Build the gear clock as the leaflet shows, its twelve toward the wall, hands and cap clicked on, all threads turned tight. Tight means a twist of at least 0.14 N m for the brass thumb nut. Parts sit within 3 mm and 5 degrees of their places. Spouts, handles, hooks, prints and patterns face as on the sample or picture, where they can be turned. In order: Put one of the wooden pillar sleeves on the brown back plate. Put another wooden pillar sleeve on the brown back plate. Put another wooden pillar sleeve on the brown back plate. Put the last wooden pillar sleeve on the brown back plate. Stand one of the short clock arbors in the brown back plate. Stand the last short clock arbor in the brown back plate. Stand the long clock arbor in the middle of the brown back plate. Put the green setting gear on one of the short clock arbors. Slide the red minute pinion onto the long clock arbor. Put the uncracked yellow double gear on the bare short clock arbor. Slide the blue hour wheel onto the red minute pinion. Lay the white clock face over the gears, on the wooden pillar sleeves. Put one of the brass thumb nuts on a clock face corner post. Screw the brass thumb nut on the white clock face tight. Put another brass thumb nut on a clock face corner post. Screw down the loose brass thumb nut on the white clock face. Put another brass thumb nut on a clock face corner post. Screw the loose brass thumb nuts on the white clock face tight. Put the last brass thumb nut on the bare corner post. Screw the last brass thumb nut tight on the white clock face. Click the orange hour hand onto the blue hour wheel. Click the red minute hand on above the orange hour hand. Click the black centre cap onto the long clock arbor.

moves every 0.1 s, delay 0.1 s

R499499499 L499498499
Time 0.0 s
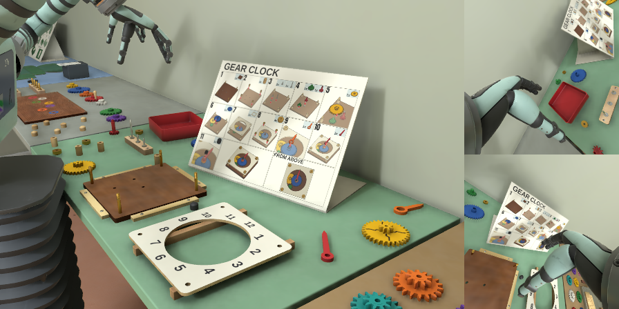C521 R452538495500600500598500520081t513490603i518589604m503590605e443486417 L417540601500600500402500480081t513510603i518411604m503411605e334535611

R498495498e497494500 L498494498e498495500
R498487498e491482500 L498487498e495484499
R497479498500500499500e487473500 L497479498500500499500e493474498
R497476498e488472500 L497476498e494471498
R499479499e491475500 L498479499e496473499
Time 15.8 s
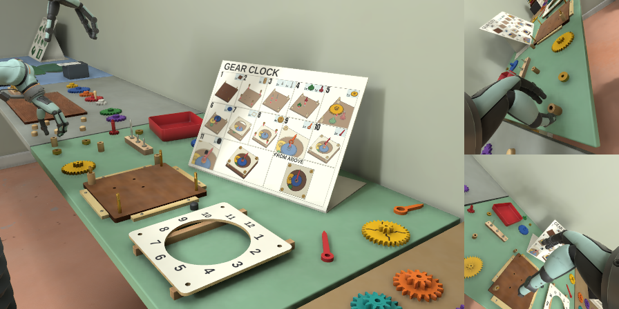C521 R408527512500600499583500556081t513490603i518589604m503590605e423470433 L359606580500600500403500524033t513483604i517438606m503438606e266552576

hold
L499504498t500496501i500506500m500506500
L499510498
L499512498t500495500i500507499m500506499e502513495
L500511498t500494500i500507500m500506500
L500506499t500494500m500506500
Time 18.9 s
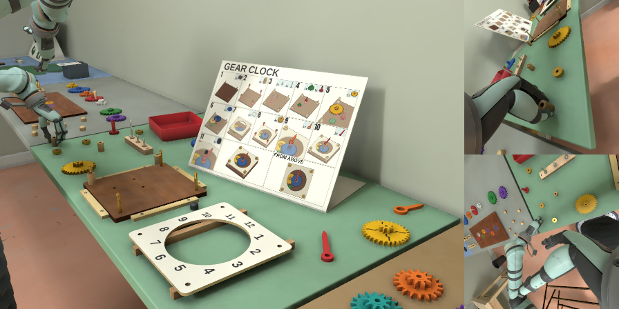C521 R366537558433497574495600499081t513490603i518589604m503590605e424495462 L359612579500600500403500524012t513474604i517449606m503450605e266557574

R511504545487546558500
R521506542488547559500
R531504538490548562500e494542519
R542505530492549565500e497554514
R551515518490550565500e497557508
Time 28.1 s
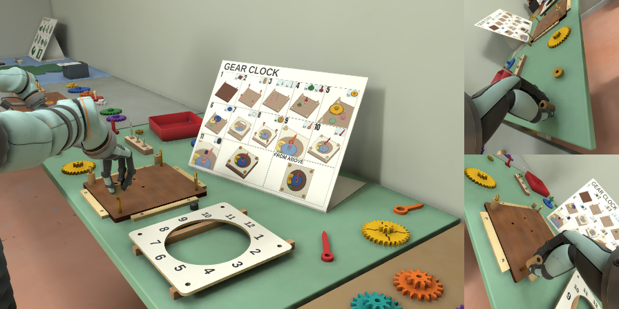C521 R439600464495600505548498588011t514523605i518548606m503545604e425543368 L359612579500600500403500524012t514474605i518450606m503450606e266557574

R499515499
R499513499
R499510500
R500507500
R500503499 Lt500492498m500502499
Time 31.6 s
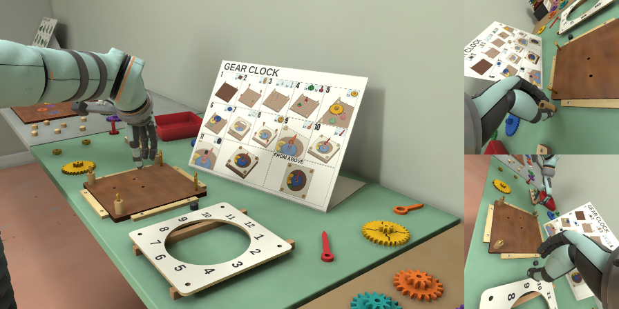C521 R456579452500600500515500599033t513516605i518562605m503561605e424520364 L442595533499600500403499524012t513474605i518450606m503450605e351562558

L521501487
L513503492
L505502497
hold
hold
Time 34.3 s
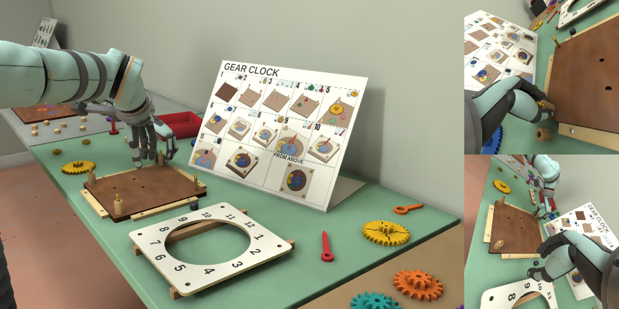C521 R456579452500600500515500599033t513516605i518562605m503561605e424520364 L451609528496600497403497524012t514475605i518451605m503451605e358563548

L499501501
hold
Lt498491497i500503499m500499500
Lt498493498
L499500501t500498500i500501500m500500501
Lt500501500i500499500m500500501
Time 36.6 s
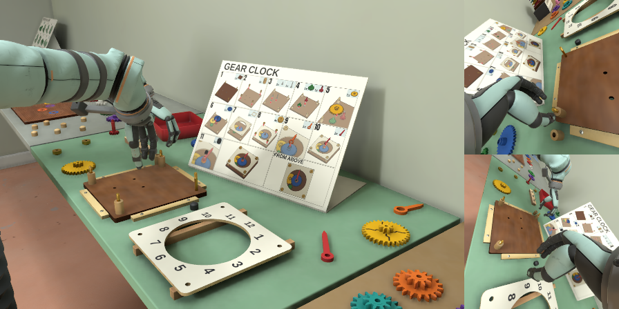C521 R456579452500600500515500599033t513516605i518562605m503561605e424520364 L451597528496600497403497524031t513483604i517439606m503440605e359559551

Lt500521501i497478500m501522474
Lt500524498i496477497m502519467
Lt500518497m501510472
hold
Lt500504499m500501494
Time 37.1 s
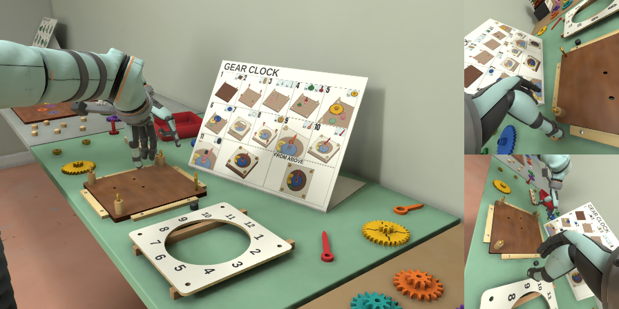C521 R456579452500600500515500599033t513516605i518562605m503561605e424520364 L451597528496600497403497524059t513510604i513412604m505464567e359559551

Lm500500496
Lm500499497
hold
Li499502501
R498500508500502500500 L494499508t500494501i499511501
R497503521500505500500 L488499520t500489501i500517501
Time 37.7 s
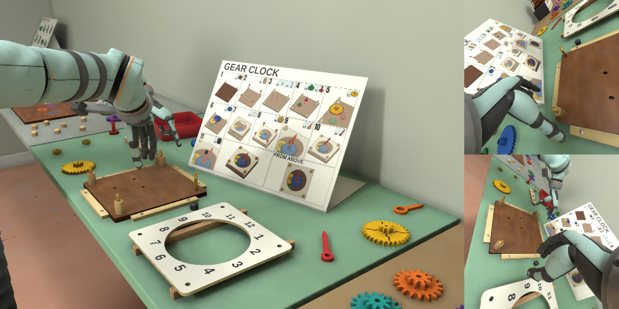C521 R456579454500600500516500599033t513516605i518562605m503561605e425521365 L451597530496600497403497524058t513509604i513415605m505463562e358559552

R495505534500508500500 L482500531501500499500t500488501
R494507544500510500500 L477501540t500487500i500511500
R494507549500511499500 L475501544500500499500t500488500i500512500
R495507549500511499500 L475500545501500499500t500488500i500513500
R495508548501511500500 L475501544501500499500t500489500i500512500
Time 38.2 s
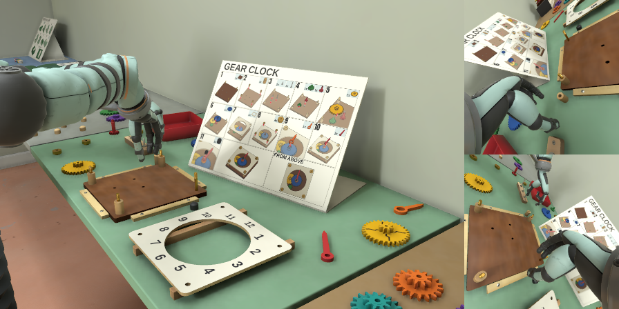C521 R453584477500600499534501594033t513516605i518562605m503561605e436536382 L439598551498600499403499524028t513490605i513437605m505463562e345562564

R494508548501511500500 L475501543501500499500t500490500i500504500
R494508548500512499500 L477502540t500491500i500504500
R494508548500512499500 L480503535501499499500t500501500
R494509549501511499500 L484505527t500497499i500508499m500500498
R495509548501511499500 L489506518500500500500t500496500i500501500m500501500
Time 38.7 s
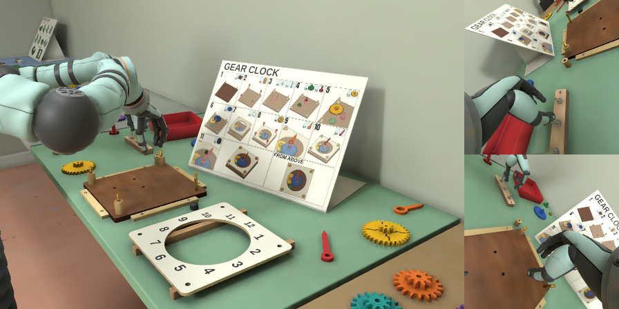C521 R450590504500600500553500585033t513516605i518562605m503561605e441547410 L427600571500600500403500523015t513482605i513445605m505463562e332563572

R495509547500512500500 L494505510t500495499i500502499m500501500
R495509547500513500500 Lt501493499i501504499m500500498
R495510544501513499500 L499499499t500501500i500499500m500499500
R495511538501513499500 Lt500498500i500502500
R496514533500510500500 Lt499501501i499496501m500500502
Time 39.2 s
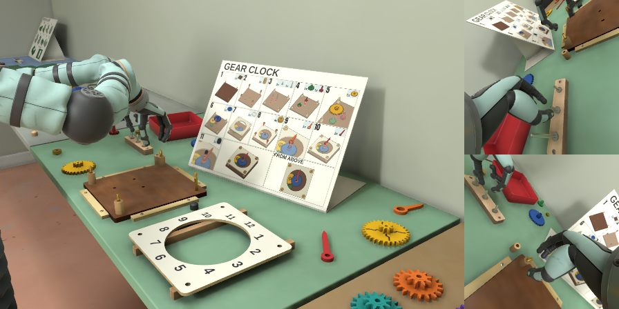C521 R447596529500600500572500569033t513517605i518562605m503561605e436553438 L426602574500600500403500523009t513476604i513448605m505463561e331564572

R497518528 Lt500498500i500501500m500500501
R498520519 Lt500501501i500497501
R499519508 Lt500501500
R499513501 Lt500501500
hold
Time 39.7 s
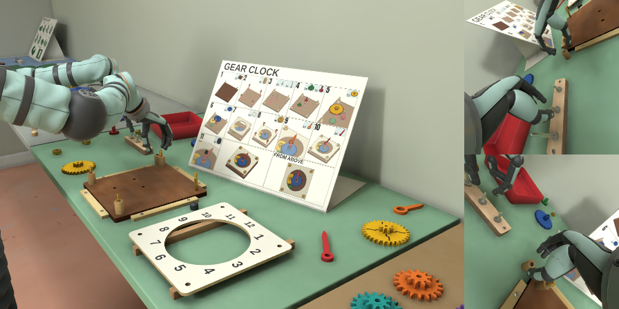C521 R446605539500600499575501567033t513517605i518562605m503561605e430556448 L425602574500600500403500523010t513476605i513445606m505463562e331564572

Li499500500
L499498499
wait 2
R500499498
R501499497 L500498498
hold
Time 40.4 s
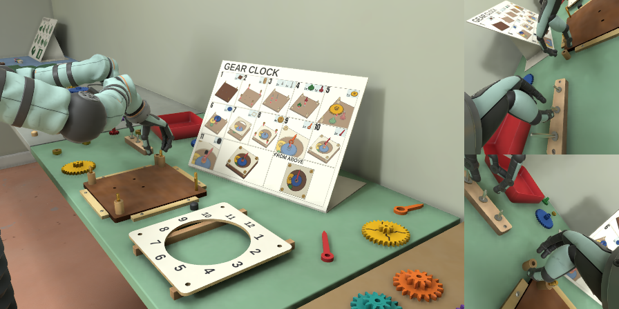C521 R446606539500600500574500567033t513517605i518562605m503561605e430556448 L425602574500600500403500523010t513476604i512445606m505463562e331564572

L500498498
hold
hold
R499503499t500504500i500498500m500496500 L499505499
R499509498t500505500i500496500m500495500 L499511498
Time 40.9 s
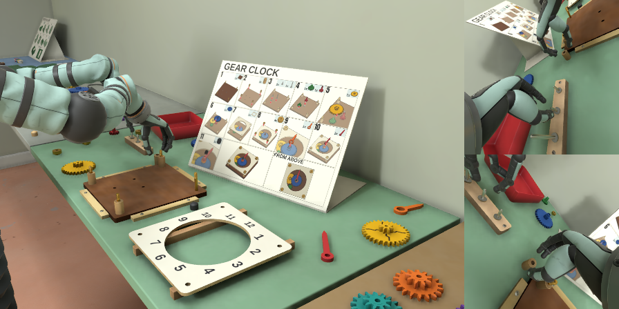C521 R446607538500600500575500567031t513517605i518562605m503561605e430557448 L426603574500600500403500523010t513476604i512445606m505463562e331564572

R499512498t500505500m500495500 L500512498
R499511499t500505500i500496500m500495500 L499511499
Rt500504500i500496500m500495500 L499507499
R499500499t500504500i500496500m500494500
Rt500504500i500496500m500494500
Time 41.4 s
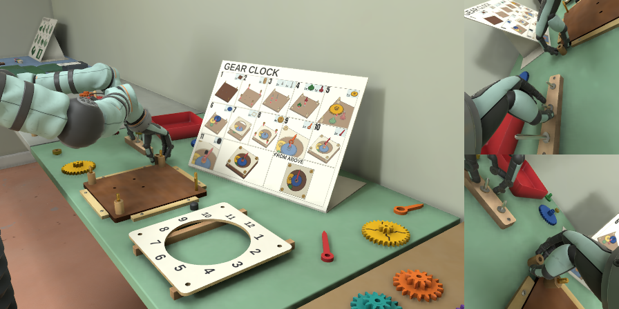C521 R446611538500600500575500567017t513524605i518555605m503552606e428559448 L426609573500600500403500523010t513476604i512445606m505463562e331566570

Rt500504500i500496500m500494500
Rt500501500i500496500m500494500
Rt500499500i499500500m500493499
Rt500503499i499499500m500498499
Rt500508498i499497499m500498498
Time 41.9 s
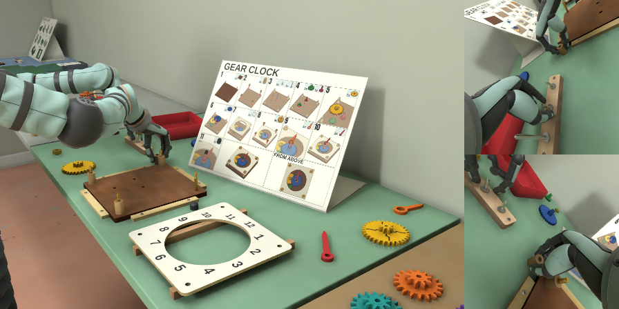C521 R446611538500600500575500567013t513524605i518553605m503546606e428559448 L426609573500600500403500523010t513476604i512445606m505463562e331566570

Ri500497499
Rt500506499
Rt500506499
L499498499
R499496499i500497499
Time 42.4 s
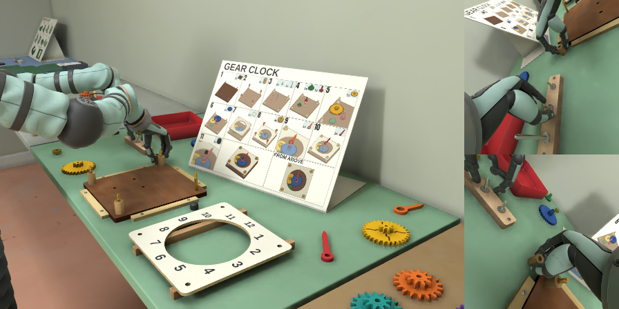C521 R446611538500600500575500567011t513526605i518553605m503547605e428559448 L426609573500600500403500523010t513476604i512445606m505463562e331566570

R500485499
R501472497t500506498
R504461491i500496499e512483492
R508456484m501497499e516480486
R514462474500496500500t500507498e517483476
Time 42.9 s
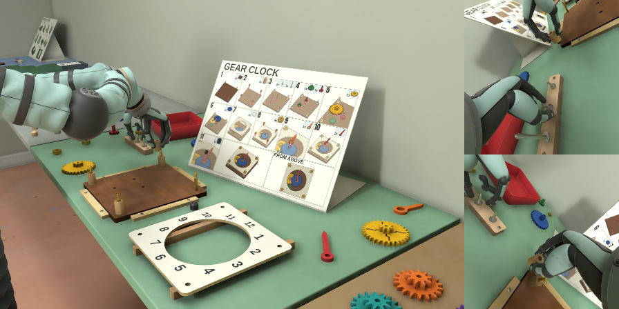C521 R448598536500600500575500567011t513526605i518553605m503547605e432555446 L426609573500600500403500523010t513476604i512445606m505463562e331566570

R519473465500492500500e516487465
R523486459500491500500
R524497456500490500500
R525502456500491500500
R525503456499491500500
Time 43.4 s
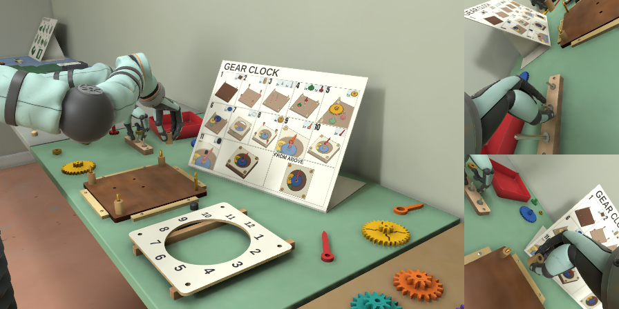C521 R462590514501600500562499578011t513526604i518552605m504547606e441549421 L426608573500600500403500523010t513476604i512445606m505463562e331566570

R524504456499490501500
R523504458500490501500
R521505463500492500500
R518505469500494500500
R512507478
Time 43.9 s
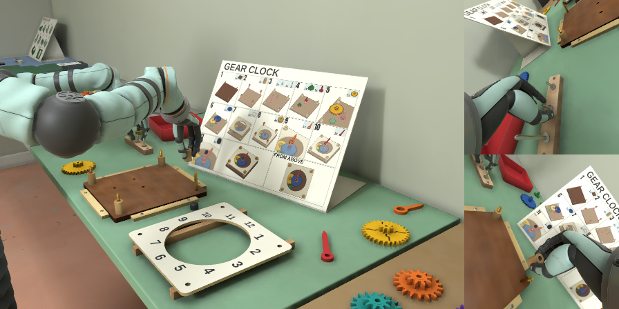C521 R475593493500600500548500587011t513526604i518552605m504547606e440547402 L426608573500600500403500523010t513476604i512445606m505463562e331566570

R507508486
R503504493
hold
hold
hold
hold
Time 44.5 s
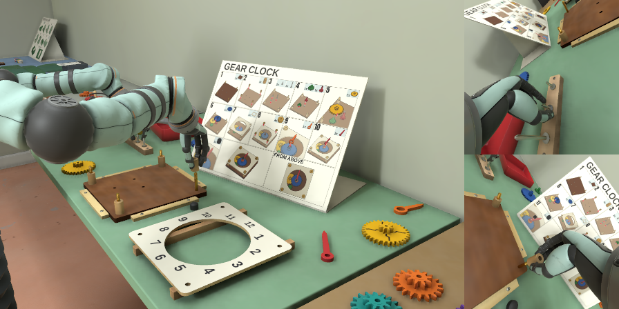C521 R477596489500600500548500588011t513526604i518552605m504547606e439547400 L426608573500600500403500523010t513476604i512445606m505463562e331566570

hold
R498499501
hold
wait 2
R499499500500500499500
R500501500501500499500
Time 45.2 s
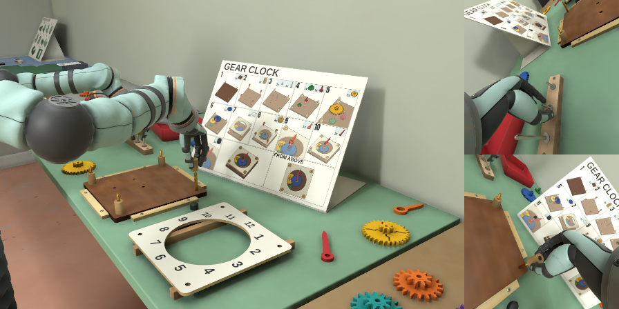C521 R477596489500600500548500588011t513526604i518552605m504547606e439547400 L426608573500600500403500523010t513476604i512445606m505463562e331566570

R500502500t501507499i499495499
R499502500
R499504500
R499507500
R499512500
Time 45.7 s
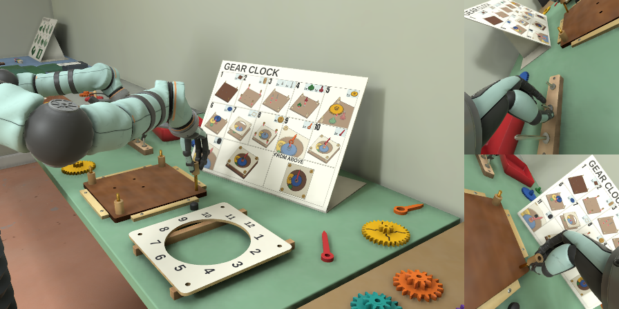C521 R477599489500600501548499588011t514526605i517552605m504547606e439549400 L426608573500600500403500523010t513476604i512445606m505463562e331566570

R499516499
R499515499
R499512500
R498510500500500499500
R498507500
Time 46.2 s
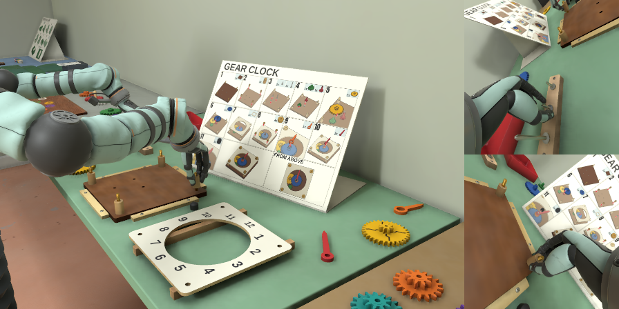C521 R477607489500600501548499588011t514526605i517552605m504547606e438553401 L426608573500600500403500523010t513476604i512445606m505463562e331566570

R499503500
hold
hold
Rt500506498i500497499m500498499
R499499500t500502500i500499500m500499500
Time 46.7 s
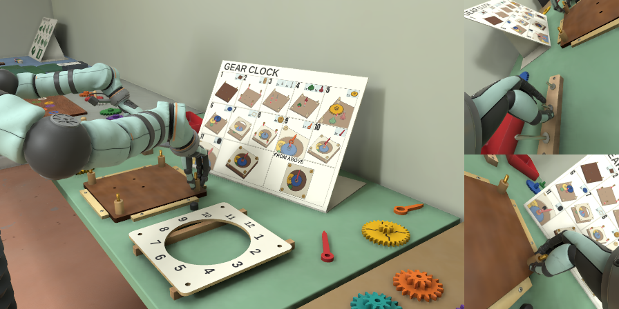C521 R477609489501600501548499588011t514526605i517552605m504547606e437554402 L426608573500600500403500523010t513476604i512445606m505463562e331566570

Rt500499500i500501500m500501500
Rt500499500i500501500m500502500
Rt500498500i500502500m500502500
R499497500t500498500i500503500m500503500
R498484500t500495500i500506500m500508500
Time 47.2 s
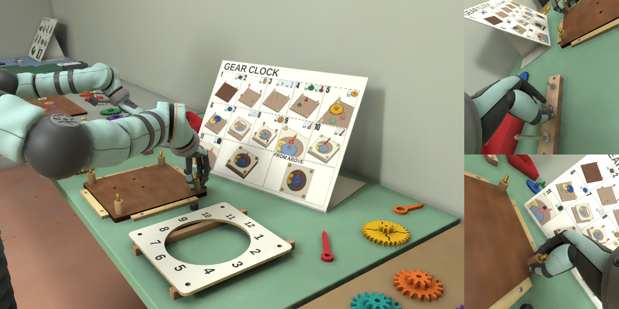C521 R477609489501600501548499588016t514524605i518555606m504549606e437554402 L426608573500600500403500523010t513476604i512445606m505463562e331566570

R499470499t499493500i500508500m500512500
R504463495500498500500t499495500i500505500
R509461491500495500500t499498499i500501500
R512466489500490501500
R515472488500485501500
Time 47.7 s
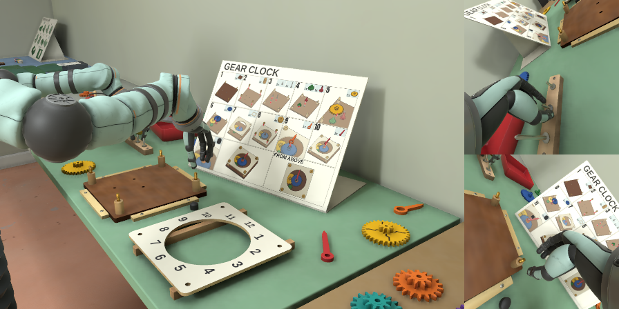C521 R480592487501600501543499590030t513518605i518561606m504561606e439546399 L426608573500600500403500523010t513476604i512445606m505463562e331566570

R516476486499483500500
R517478486499483500500
R515482488500483500500
R512485489500484500500
R510489490499490500500
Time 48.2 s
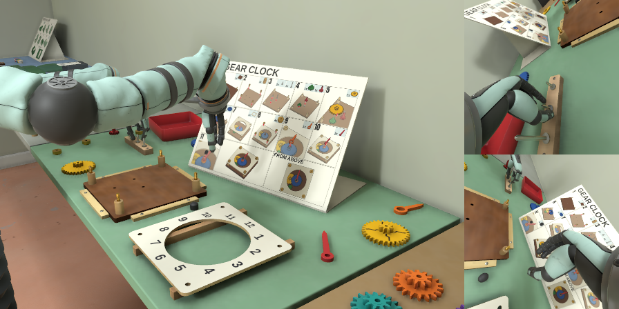C521 R491580480500600501509499600030t513518604i518560606m504561606e442540402 L426608573500600500403500523010t513476604i512445606m505463562e331566570

R508492492499496500500
R505495495
hold
hold
hold
L499498500t500495500i501506500
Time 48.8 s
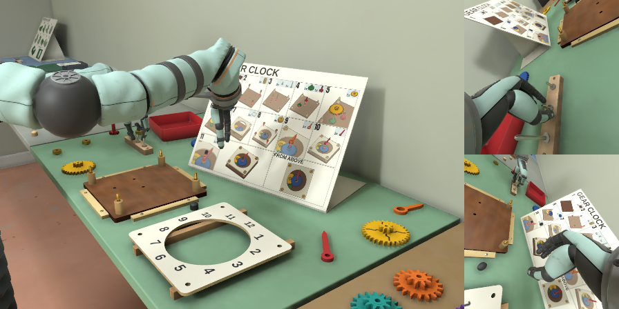C521 R493579477500600500506500600030t513518604i518560606m504561606e442539404 L426608573500600500403500523010t513476604i512445606m505463562e331566570

hold
Li501507500
Lt500496500i501507500
Lt500496500i501506500
Lt500496500i501506499
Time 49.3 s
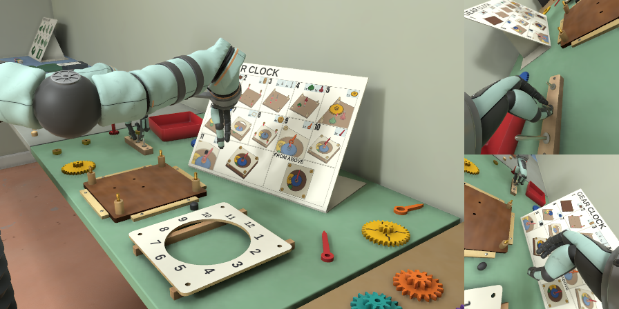C521 R493579477500600500506500600030t513518604i518560606m504561606e442539404 L426608573500600500403500523000t513470605i514454606m505463562e331566570

Lt500499500i500503499
Lt500496499i500507498m500500499
Lm500500497
Lt500494498i501507498
Lt501494498i501506498m500500497
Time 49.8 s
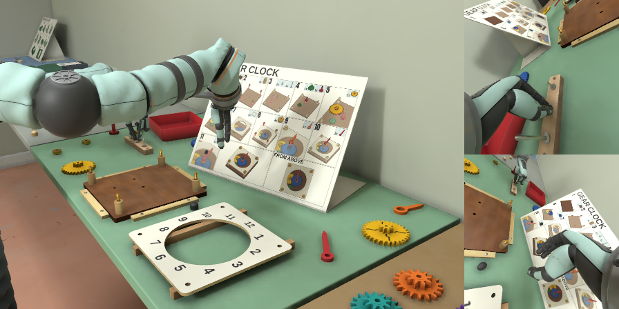C521 R493579477500600500506500600030t513518604i518560606m504561606e442539404 L426608573500600500403500523000t513470605i514456606m505463560e331566570

Lm500500497
hold
L498498501
hold
L498499500
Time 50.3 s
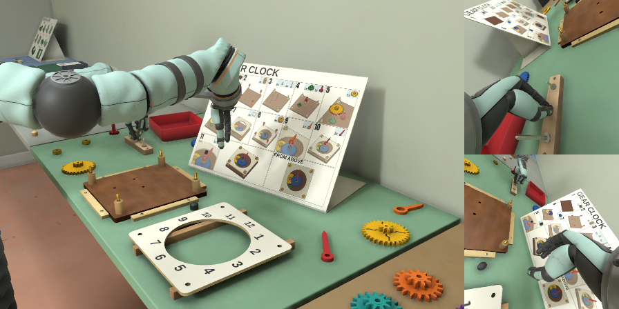C521 R493579477500600500506500600030t513518604i518560606m504561606e442539404 L426608573500600500403500523000t513471605i514457605m505463557e331566570

hold
hold
L498496500
L498493500
L499490500
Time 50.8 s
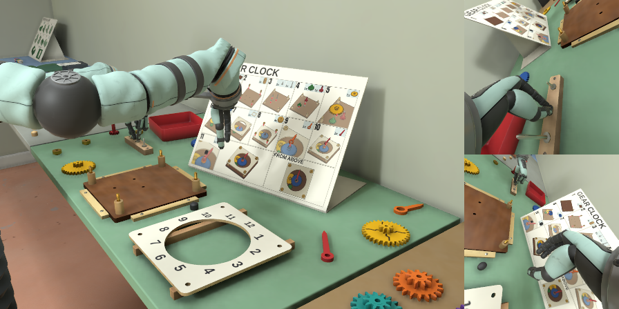C521 R493579477500600500506500600030t513518604i518560606m504561606e442539404 L426608573500600500403500523000t513471605i514457605m505463557e331566571

L499487498
L499487485
L499488470500501500500i500503499
L498492458500504500500
L498496450500506500500
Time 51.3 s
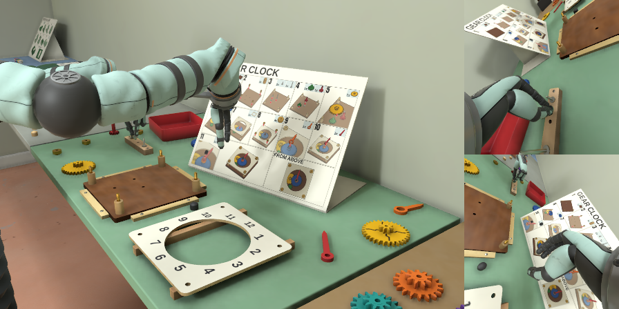C521 R493579477500600500506500600030t513518604i518560606m504561606e442539404 L426602562500600500403500525000t513471605i514457605m505463557e331566571

L499499447499507500500
L499500447499506500500
L499500447500505500500
L499500447500505500500
L499500447499506500500
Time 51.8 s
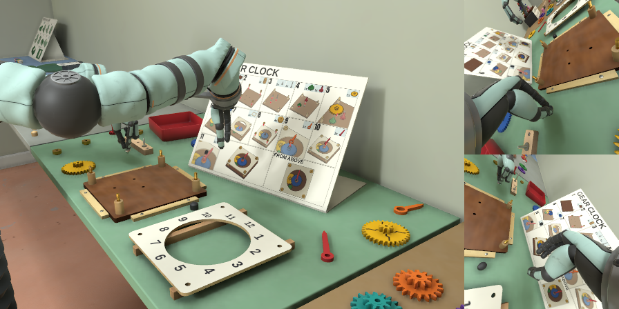C521 R493579477500600500506500600030t513518604i518560606m504561606e442539404 L427602532500600500407500536000t513471605i514457605m505463557e337570564

L498500448499506500500e515509479
L498500448500506500500e516509477
L498500449500506500500
L499501454499505500500
L499503461499504500500
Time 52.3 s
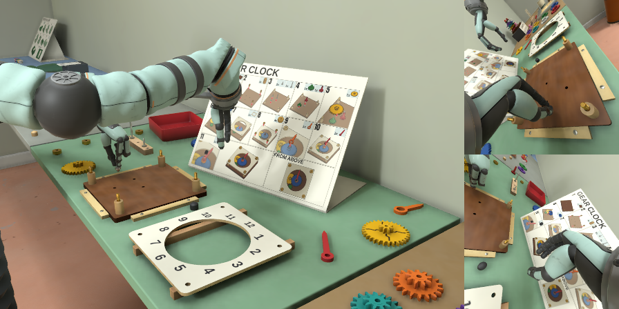C521 R493579477500600500506500600030t513518604i518560606m504561606e442539404 L427604503500600500411500546000t513471605i514457605m505463557e345574552

L498505472
L498506483
L498504492
hold
hold
